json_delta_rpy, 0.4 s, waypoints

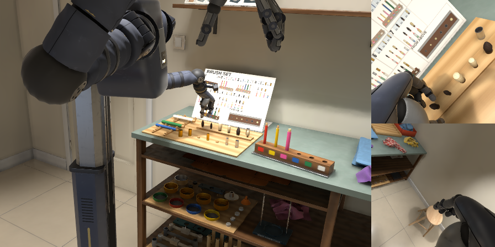R 315 -469 582, 0 0 -100, 100 0 0, 96, tips 15 -12 123, 21 106 124, 4 106 125, -13 107 122, -28 104 102. L 249 626 99, -14 -4 -99, -59 -80 12, 20, tips 15 -23 125, 15 -71 126, 6 -44 74, -10 -40 65, -21 -39 60. Base. Camera 282 -1073 643, -7 94 -33, 100 9 3

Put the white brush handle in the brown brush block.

{"right": {"position": {"x": 0.1, "y": 0.1, "z": 0.0}}, "left": {"position": {"x": -72.8, "y": 110.5, "z": -35.6}, "rotation": {"roll": 20.5, "pitch": 15.9, "yaw": 11.7}, "grip": 0.20, "thumb": {"thumb_x": 0.1, "thumb_y": 0.1, "thumb_z": 0.0}, "index": {"index_x": -0.2, "index_y": -0.2, "index_z": 0.0}, "middle": {"middle_x": -0.1, "middle_y": 0.1, "middle_z": 0.0}, "ring": {"ring_x": 0.0, "ring_y": 0.0, "ring_z": -0.7}, "little": {"little_x": 0.3, "little_y": -0.1, "little_z": -0.5}}}
